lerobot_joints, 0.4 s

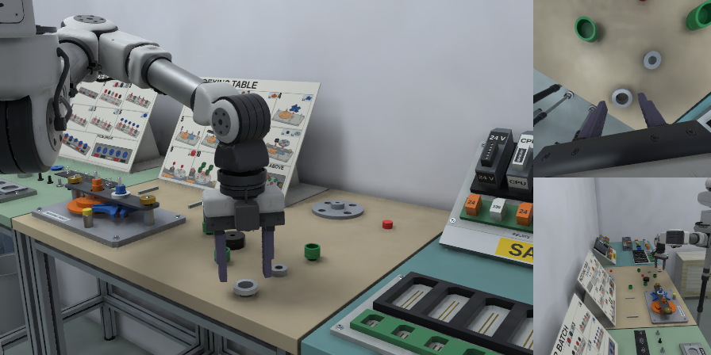R joints -47 104 98 144 88 74 33, 502 -118 38, 0 0 -100, 77 -64 0, 54. Torso joints 596. Base. Camera -24 -594 368, 75 61 -26, 63 -78 -2
{"j1.pos": -46.6, "j2.pos": 104.1, "j3.pos": 98.0, "j4.pos": 144.3, "j5.pos": 88.1, "j6.pos": 73.8, "j7.pos": 33.5, "grip.pos": 49, "t1.pos": 596.2, "forward.pos": 0.0, "left.pos": 0.0, "turn_left.pos": 0.0}

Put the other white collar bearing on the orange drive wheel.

{"j1.pos": -45.7, "j2.pos": 103.0, "j3.pos": 101.1, "j4.pos": 144.1, "j5.pos": 91.2, "j6.pos": 72.8, "j7.pos": 24.2, "grip.pos": 49, "t1.pos": 596.2, "forward.pos": -0.1, "left.pos": 0.0, "turn_left.pos": 0.0}
